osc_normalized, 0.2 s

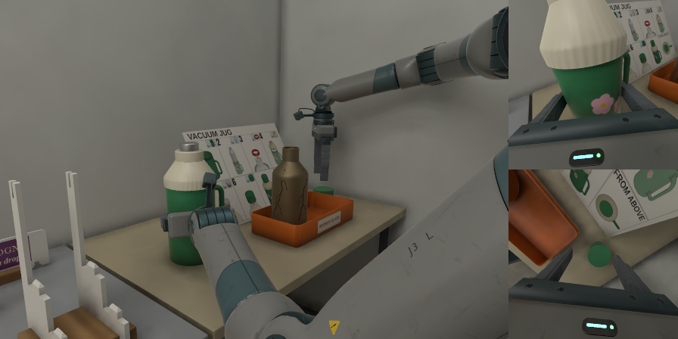R 473 -750 109, 0 0 -100, 35 -94 0, 98. L 704 -258 91, 59 -77 -24, -80 -61 0, 109. Camera 295 502 387, 31 -93 -21, -95 -31 0

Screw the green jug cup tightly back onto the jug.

[-0.026, -0.067, -0.052, 0.001, 0.009, 0.018, -0.52, 0.000, 0.000, 0.000, 0.000, 0.000, 0.000, -0.55]
